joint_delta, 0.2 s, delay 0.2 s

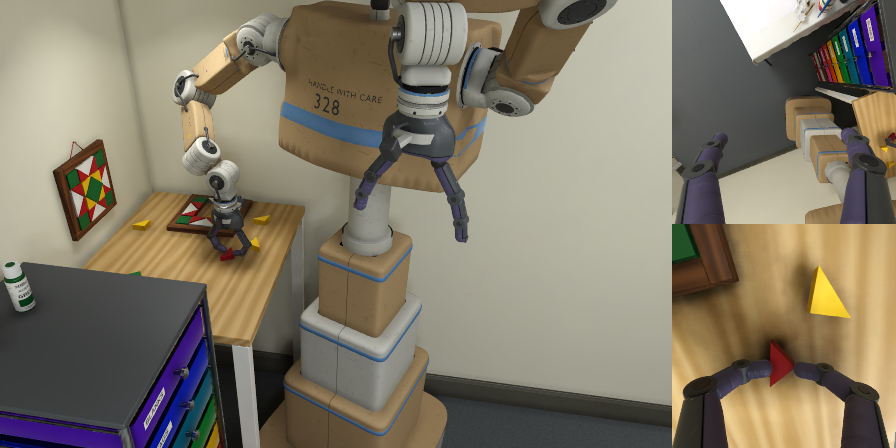R joints -10 60 -45 115 -47 -49 7, 120 -351 11, 0 0 -100, -14 99 0, 21, tips 0 -20 130, 0 18 130. L joints 137 22 -122 85 -84 44 -127, 409 258 480, 0 0 -100, 0 -100 0, 126, tips 0 75 146, 0 -74 147. Torso joints 655. Base. Camera 983 475 840, -74 -42 -53, -51 86 3

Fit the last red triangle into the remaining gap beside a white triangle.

R491565532574441522642485t500506498i500492497 B500500500
